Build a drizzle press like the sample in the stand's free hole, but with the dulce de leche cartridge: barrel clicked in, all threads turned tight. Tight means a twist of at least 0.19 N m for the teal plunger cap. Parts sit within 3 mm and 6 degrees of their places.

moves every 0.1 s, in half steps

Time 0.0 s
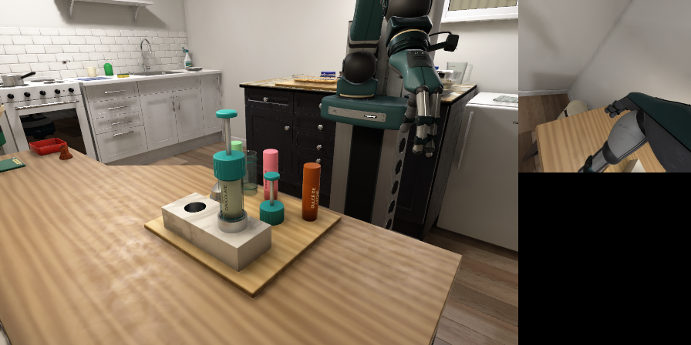C523 R569536374500600500483500401096t515488623i521606624m504606625e583446482

hold
R500496500
R500484500e500486500
R500470500e500468500
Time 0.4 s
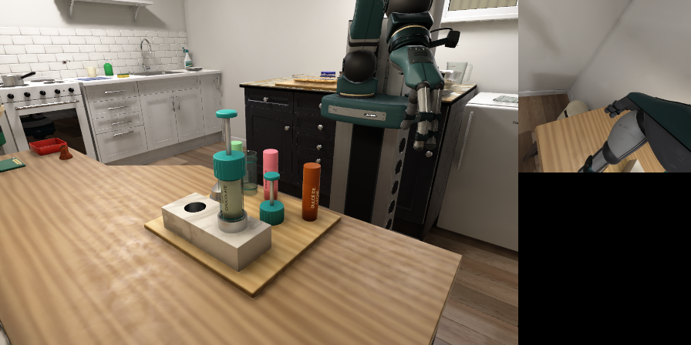C523 R569534374500600500483500401096t515488623i521606624m504606625e583445482

R498458501e500458500
R498450501e501456502
R500450500e501456504
R501454502e501458502
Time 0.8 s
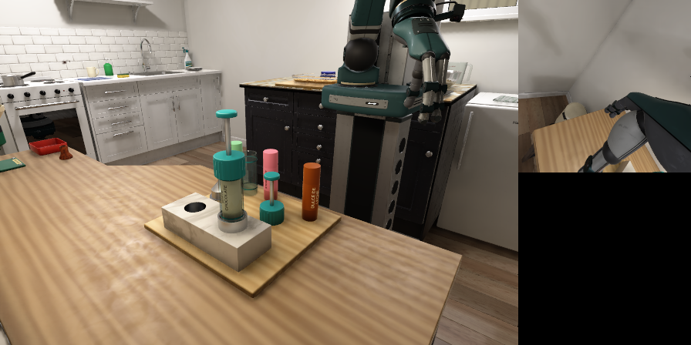C523 R569523374500600500483500401096t515488623i521606624m504606625e583436483

R500458500e500460500
R500462500e500460500
R500464500e499460498
R500460500e500458500
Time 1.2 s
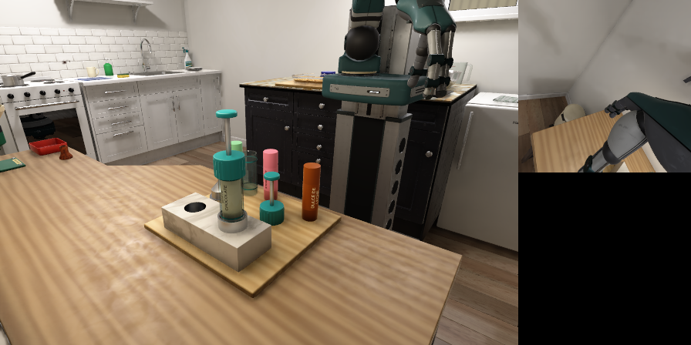C523 R569514374500600500483500401096t515488623i521606624m504606625e583427483

R500456500e500458500
R500458500e500458500
R500464500e499460498
R500476500e499464496
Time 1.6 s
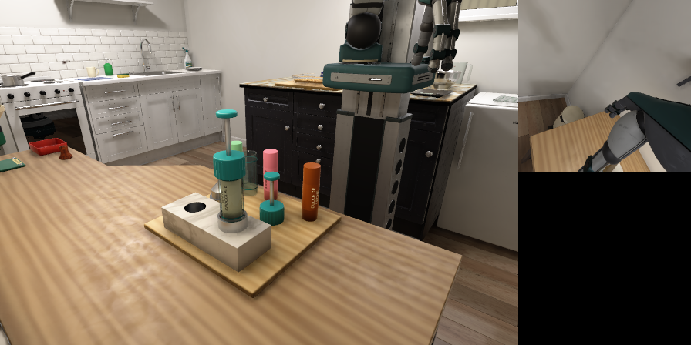C523 R569506374500600500483500401096t515488623i521606624m504606625e583417483

R500490500
hold
hold
hold
R499498502
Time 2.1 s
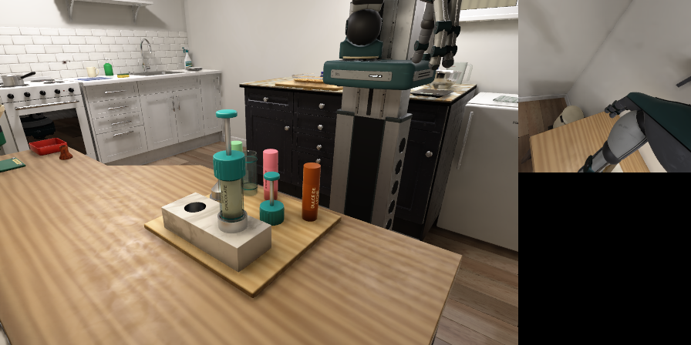C523 R569505374500600500483500401096t515488623i521606624m504606625e583415482

hold
B508500500
R500498500 B522500500
B537500500
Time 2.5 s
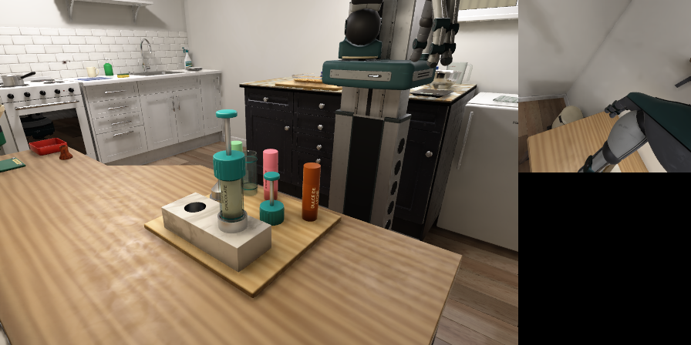C523 R567504372500600499483499401096t515488623i521606624m504606625e580415479

B547500500
B552500500
B549500500
B541500500
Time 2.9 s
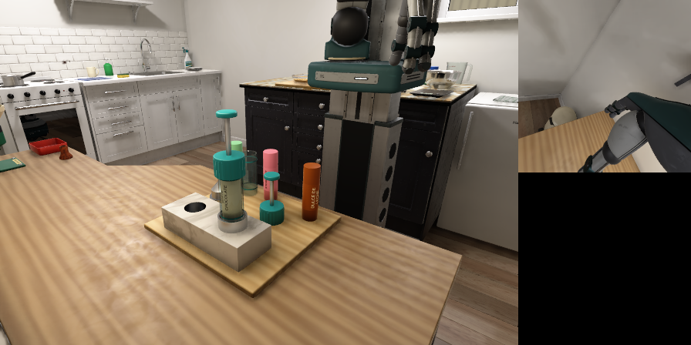C523 R551505355500600500483500401096t515488623i521606624m504606625e565415464

B527500500
B511500500
hold
hold
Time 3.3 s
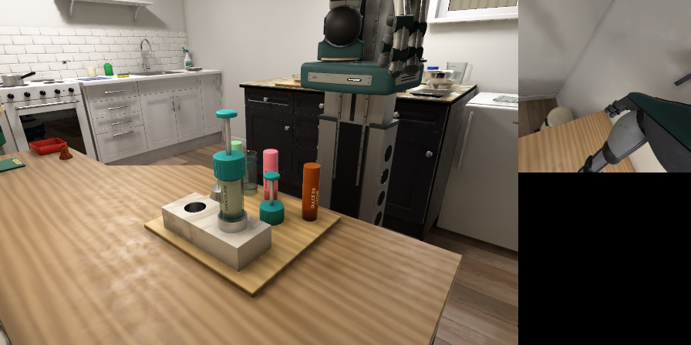C523 R546505350500600500483500401096t515488623i521606624m504606625e560415459

hold
hold
hold
hold
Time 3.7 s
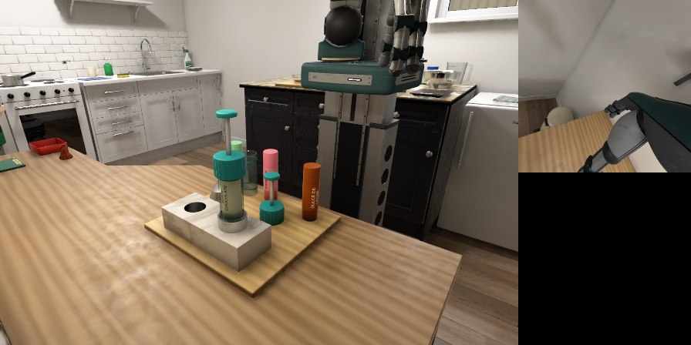C523 R546505351500600500483500401096t515488623i521606624m504606625e560415459

hold
hold
hold
R485514523500504500500t500505501i500495501m500494500
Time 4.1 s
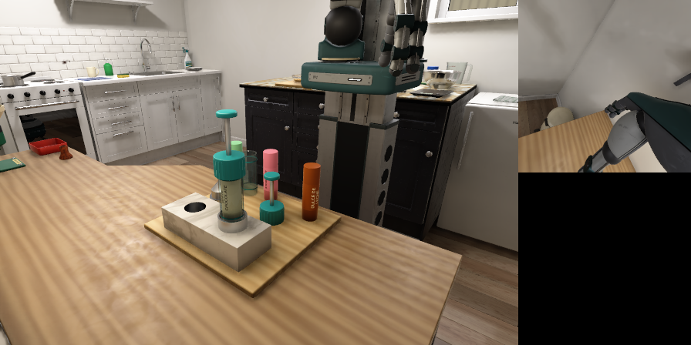C523 R546505351500600500483500401096t515488623i521606624m504606625e560415459

R468530544500508500500t500512501i500488501m500488500
R457540562499512498500i500486501m500488500
R449548572501514498500t500513500i500488500m500488500
R446550577502514499500t500504500i500499500m500499500
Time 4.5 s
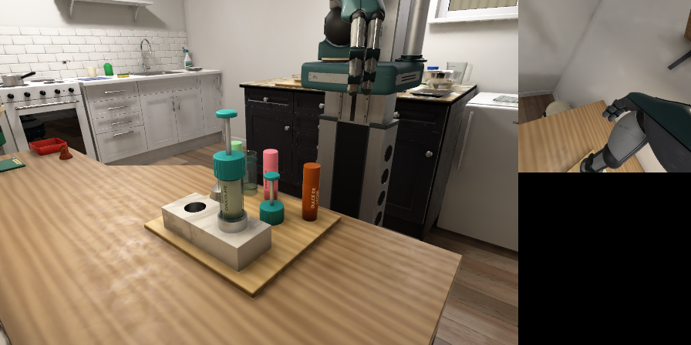C523 R538513363501600500475500403077t515501624i521591626m504593625e558412464

R444552577502516499500t501518500i500490500m500493499
R442552576501518498500t500505500i500499500m500499500
R440552576501518498500t501519499i500488500m500493500
R437552573502518499500t499496500i500501500m500497501
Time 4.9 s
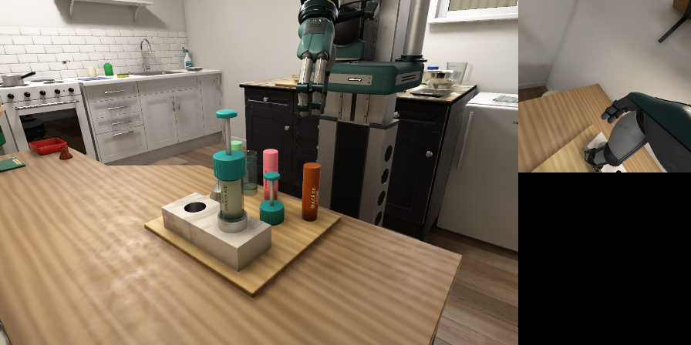C523 R526525380503600500463501407060t516512624i521586626m504589625e554411468

R434552570502520499500m500497500
R429552565502522499500
R423552560500522500500
R418552556500524500500
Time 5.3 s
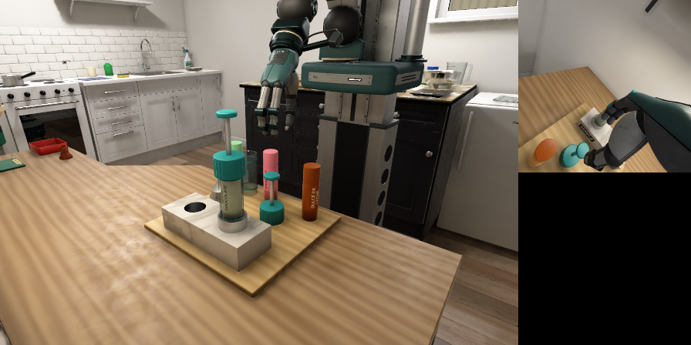C523 R514535392504600500450502413063t515508625i521586626m504586625e547413467

R415552554501524498500
R414552550502524499500
R414552550500522500500
R417554552500522500500
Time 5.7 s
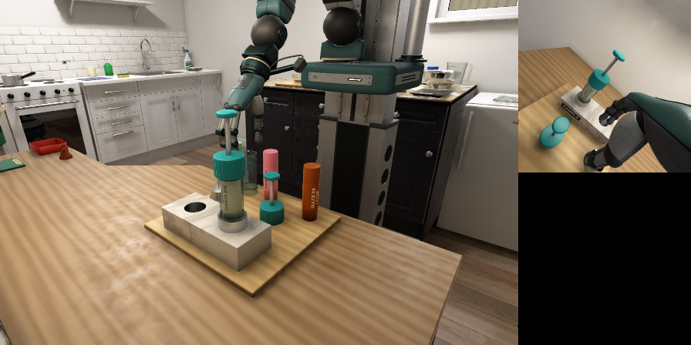C523 R496547403505600500435503424063t515508625i521586626m504586625e535419464

R420556549500522500500
R432558541500518500500
R449560533500512500500
R472556518500506500500
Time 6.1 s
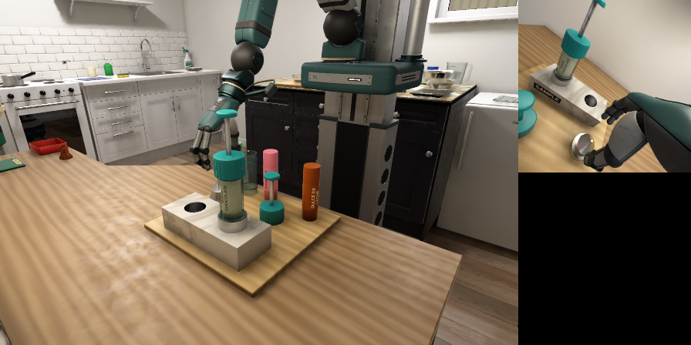C523 R481560412506600499425504434063t515508625i521586626m504586625e523428462

R489546507
R497526503
R499508502
hold
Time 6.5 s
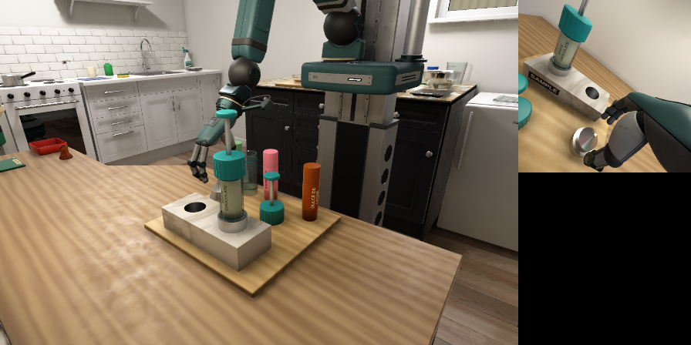C523 R479568414506600499424504436063t515508625i521586626m504586625e520433459

R500500500500500500500
R500504500
R500526500
R500548500
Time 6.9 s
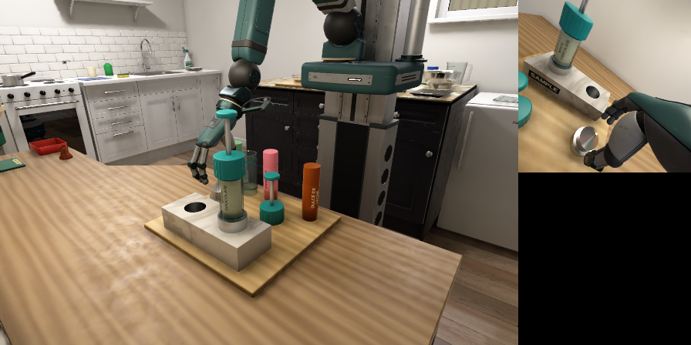C523 R479569414506600499424504436063t515508625i521586626m504586625e519435458

R500558500
R501554502
R500544500
R500534500
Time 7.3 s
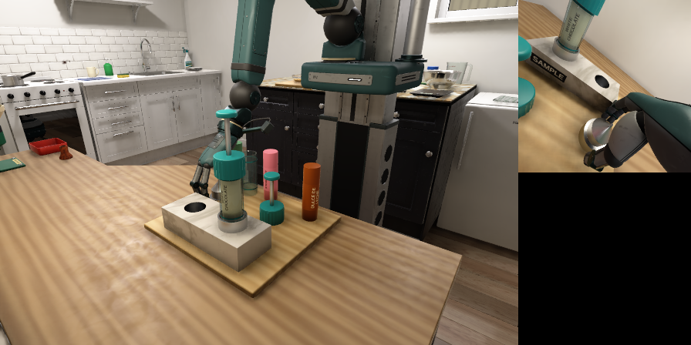C523 R479582414506600499424504436063t515508625i521586626m504586625e514444454

R500518500
hold
hold
hold
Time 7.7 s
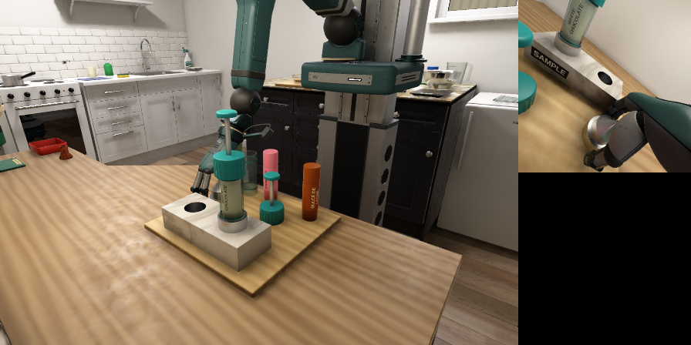C523 R479584414506600499424504436063t515508625i521586626m504586625e513446453

hold
Rt502512500i500485500
Ri501485501
Ri501486500
Rt502510499i500486499
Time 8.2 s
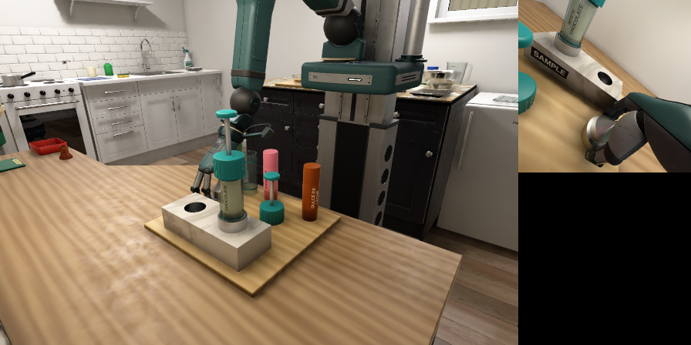C523 R479584414506600499424504436053t516513625i522578627m504586625e513446453

Rt502513499i499484499
Ri499484498
Ri499485498
Rt502514498
hold
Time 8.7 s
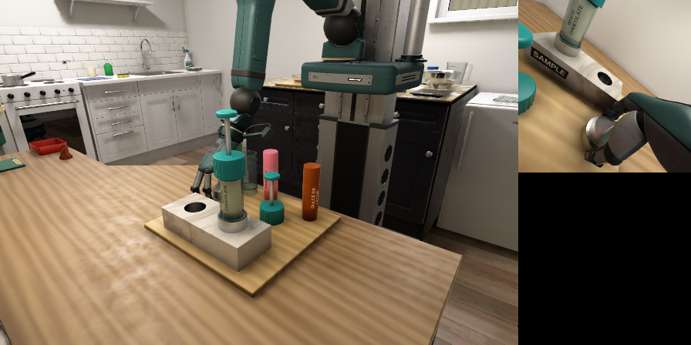C523 R479584414505600499424503436053t516513625i523576627m504586625e513446453

hold
R501476502
R496448499
R477438483501496504500
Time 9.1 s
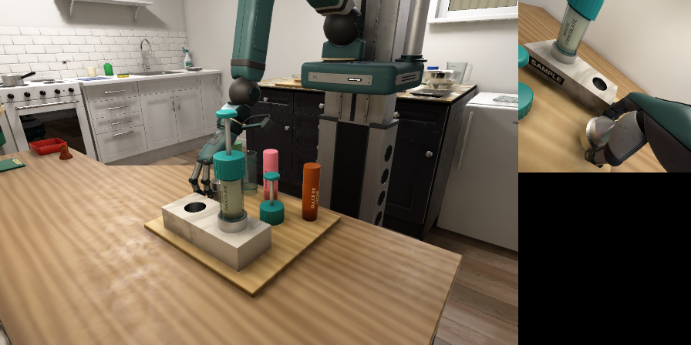C523 R478579414505600499424504436053t516513625i523576627m504586625e515441455

R457442464502492508500
R439462450503488510500
R429480445503486512500
R433492446503488512500
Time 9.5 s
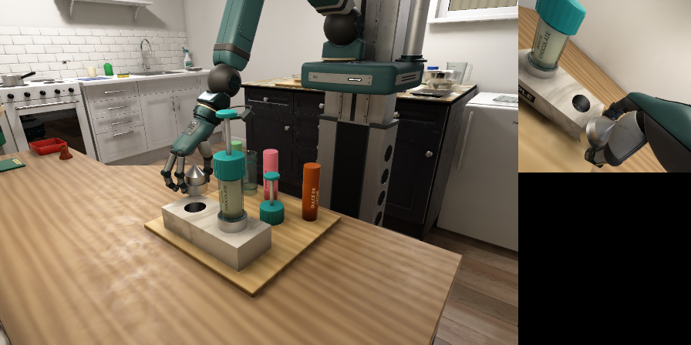C523 R464570403497600502430499429053t516513625i523576627m504586625e516440456

R441494452503488510500
R453496463503490510500
R466498474500494508500
R482498486
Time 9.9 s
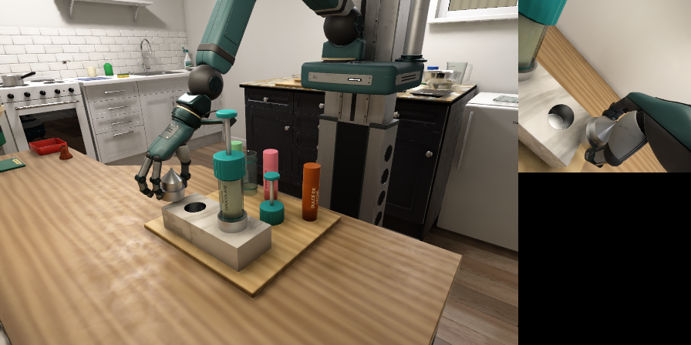C523 R454569395491600503435497424053t516513625i523576627m504586625e513446454

hold
R500498500500500500500
hold
hold
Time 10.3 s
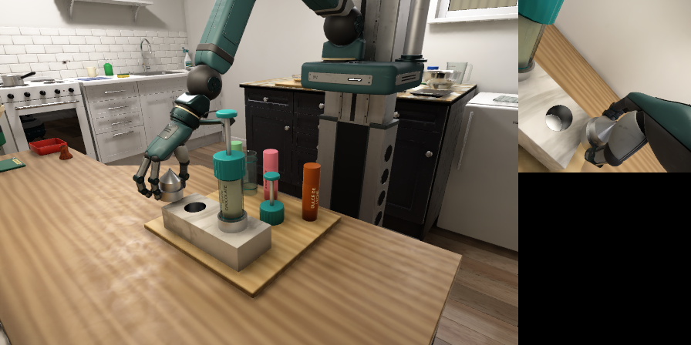C523 R454569395491600503435496424053t516513625i523576627m504586625e513446454

R499508498
R499514498
R495518504
R492518508501502502500
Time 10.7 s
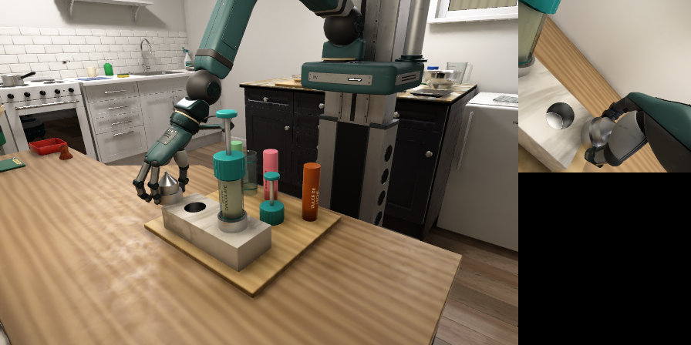C523 R453572396491600503434496425053t516513625i523576627m504586625e512448453

R492522508
R493524506
R498524501
R505522496500500500500
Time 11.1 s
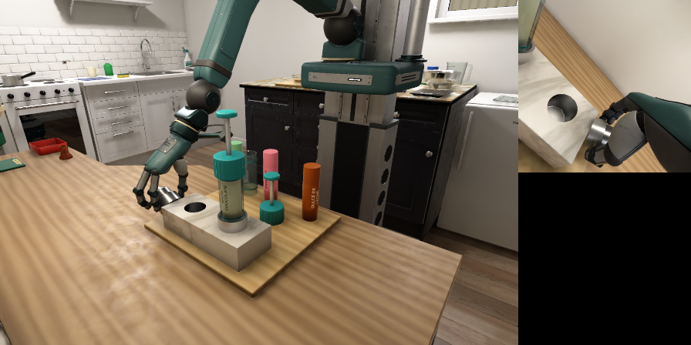C523 R452577396491600503434496425053t516513625i523576627m504586625e510452452

R509520494500498500500
R511516493
R507508494
R504504499
